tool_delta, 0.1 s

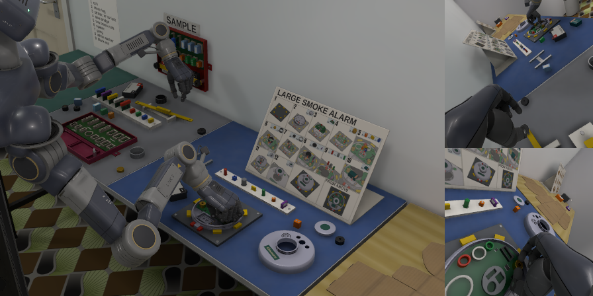R 4 1049 1291, 5 100 -1, 94 -5 -34, 5, tips 17 33 106, 18 60 108, 7 45 63, -10 42 56, -22 42 51. L -162 955 1879, 0 100 0, -70 0 72, 12, tips 15 -28 124, 15 -65 125, 7 -44 74, -10 -40 66, -21 -39 59. Base. Camera 1070, 0 53 85, 100 1 0

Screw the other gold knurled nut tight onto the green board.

R499501502501499500502t500498500i500502500m500500500r499500501l500500500 L500500500500500500499t500500500i499500500m500500499r500500500l500500500 B500500500
